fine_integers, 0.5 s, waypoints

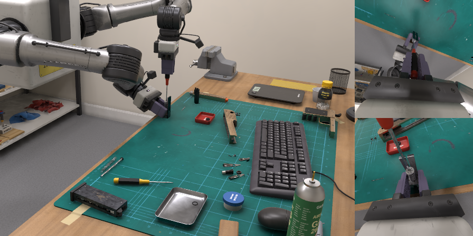R 438 109 23, 90 -8 -42, -9 -100 0, 21. L 446 109 174, 0 0 -100, 19 -98 0, 14. Base. Camera 919 -1139 554, -30 87 -38, 94 34 5
43838,10891,2321,26027,-1174,16622,2074,44614,10894,17352,-31224,-3033,-59,1423,0,0,0

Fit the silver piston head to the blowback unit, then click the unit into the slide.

43809,10902,2318,26014,-1161,16623,915,44463,10754,17158,-29140,11769,16,0,1,1,0
